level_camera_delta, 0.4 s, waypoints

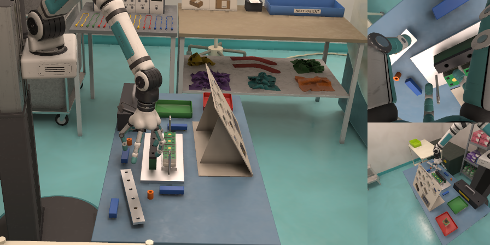R -105 880 1537, -7 100 0, 99 7 13, 100, tips 0 -58 147, 110 -36 132, 34 47 147, -34 47 147, -113 -37 129. Base. Camera 1802, 2 45 89, 100 -4 0

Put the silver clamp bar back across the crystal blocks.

R479513358500489493501t500500500i503499497m500501500r500500500l500500500
